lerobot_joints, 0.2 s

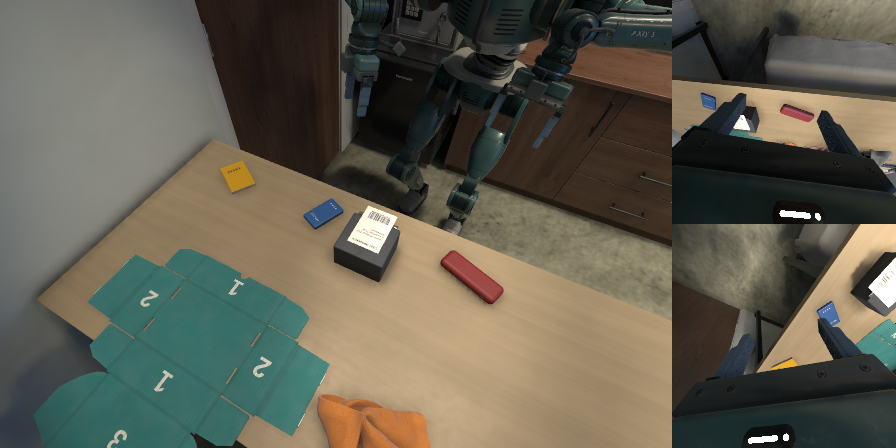R joints 104 31 -96 86 -87 84 -88, 553 -130 206, 22 3 -97, 58 80 15, 90. L joints 120 59 -107 121 89 -77 60, 450 230 221, 37 -4 -93, 2 100 -3, 100. Torso joints 351. Base. Camera 1183 300 734, -46 -36 -81, -61 79 -1
{"right_j1.pos": 104.4, "right_j2.pos": 30.5, "right_j3.pos": -96.1, "right_j4.pos": 85.9, "right_j5.pos": -87.5, "right_j6.pos": 83.6, "right_j7.pos": -88.1, "right_grip.pos": 82, "left_j1.pos": 119.8, "left_j2.pos": 59.5, "left_j3.pos": -107.0, "left_j4.pos": 121.2, "left_j5.pos": 89.4, "left_j6.pos": -77.5, "left_j7.pos": 60.3, "left_grip.pos": 91, "t1.pos": 351.1, "forward.pos": 0.0, "left.pos": 0.0, "turn_left.pos": 0.0}

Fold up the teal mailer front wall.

{"right_j1.pos": 101.9, "right_j2.pos": 29.0, "right_j3.pos": -97.6, "right_j4.pos": 81.8, "right_j5.pos": -93.6, "right_j6.pos": 76.9, "right_j7.pos": -66.8, "right_grip.pos": 82, "left_j1.pos": 112.8, "left_j2.pos": 59.5, "left_j3.pos": -110.8, "left_j4.pos": 121.0, "left_j5.pos": 64.2, "left_j6.pos": -59.3, "left_j7.pos": 62.1, "left_grip.pos": 91, "t1.pos": 351.4, "forward.pos": -0.1, "left.pos": 0.0, "turn_left.pos": 0.0}
